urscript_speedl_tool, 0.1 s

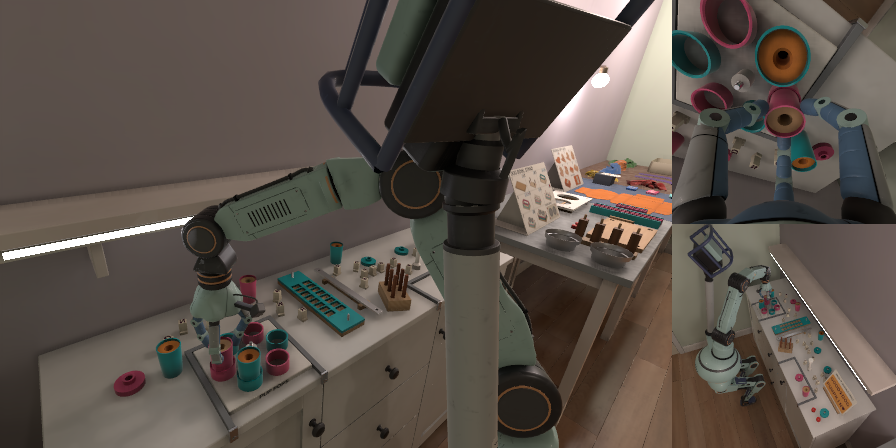R -204 492 530, -1 100 0, -78 -1 -63, 42, tips 0 -28 146, 26 15 147, -25 14 147. Base. Camera 573, 2 38 93, 100 -5 0

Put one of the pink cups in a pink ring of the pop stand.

speedl(in_tool([-0.029, 0.045, -0.118, 0.01, 0.00, 0.26]), a=5)
rq_move(167)
set_thumb([0.000, -0.026, 0.001])
set_index([0.016, 0.013, 0.002])
set_middle([-0.016, 0.013, 0.002])
set_base([0.000, 0.000, 0.00])
